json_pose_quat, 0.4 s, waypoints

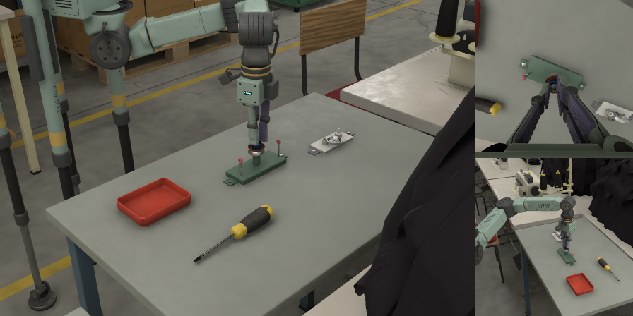R 730 -169 90, 0 0 -100, -1 100 0, 12. Base. Camera 1233 -1251 725, -39 77 -50, 90 44 -2
{"arm": {"position": [0.730, -0.169, 0.090], "rotation": [0.002, 0.005, -1.000, -0.001], "gripper": 0.012}, "base": [0.000, 0.000, 0.000]}

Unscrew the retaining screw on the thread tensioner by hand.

{"arm": {"position": [0.732, -0.168, 0.091], "rotation": [0.002, 0.436, -0.900, -0.003], "gripper": 0.009}}
